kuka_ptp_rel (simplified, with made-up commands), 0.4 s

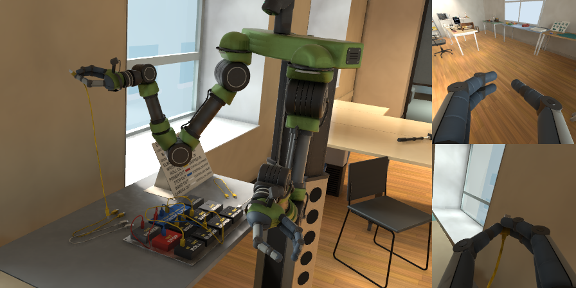R joints 14 27 134 31 -84 59, 656 -317 656, 94 -33 10, -34 -85 39, 2, tips 0 -11 144, 12 3 143, -12 14 147. L joints 38 7 127 1 -63 99, 467 636 427, 16 93 -35, 98 -20 -8, 24, tips 0 21 145, 12 -20 147, -12 -20 146. Torso joints 751. Base. Camera 1066 1283 927, -50 -81 -29, -86 51 7

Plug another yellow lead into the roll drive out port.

R: GRIP(0.0)
